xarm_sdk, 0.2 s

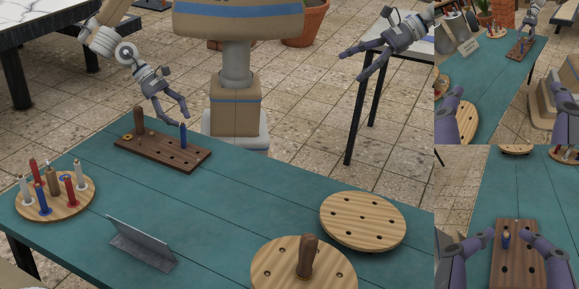R 362 -166 115, 38 65 -66, 86 -51 0, 35, tips 0 -26 146, 0 26 146. L 432 279 318, 8 -82 -56, -100 -6 -5, 126, tips 0 75 146, 0 -74 147. Base. Camera 1457 -38 776, -82 -2 -57, -2 100 0
right.set_servo_cartesian([362.2, -165.8, 115.4, -179.9, -49.1, 59.5])
right.set_gripper_position(234)
right.move_thumb(0.0, -25.7, 146.2)
right.move_index(0.0, 25.6, 146.3)
left.set_servo_cartesian([432.3, 279.1, 318.1, -174.9, -55.6, -90.8])
left.set_gripper_position(850)
left.move_thumb(0.0, 74.6, 146.0)
left.move_index(0.0, -74.1, 146.5)
base.move(0.0, 0.0, 0.0)

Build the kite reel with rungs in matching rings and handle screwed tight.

right.set_servo_cartesian([362.1, -164.7, 101.1, -179.8, -49.1, 59.4])
right.set_gripper_position(171)
right.move_thumb(0.0, -19.8, 146.2)
right.move_index(0.0, 21.6, 146.3)
left.set_servo_cartesian([432.3, 279.0, 318.1, -174.9, -55.5, -90.8])
base.move(0.0, -0.1, 0.0)
